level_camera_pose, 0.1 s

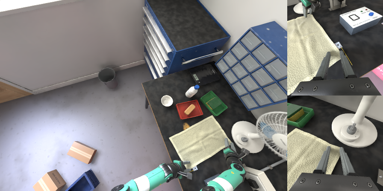R 584 790 -35, 51 67 54, 73 0 -69, 31. L 285 789 -175, 74 67 -3, -5 0 -100, 31. Base. Head 0 69. Camera 1557, 0 93 36, 100 0 0
R646697241551567554573500431031 L571697206574567497495500400031 B500500500 E500500

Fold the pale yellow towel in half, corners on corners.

R646698241552567553572500431027 L571698206574567497495500400021
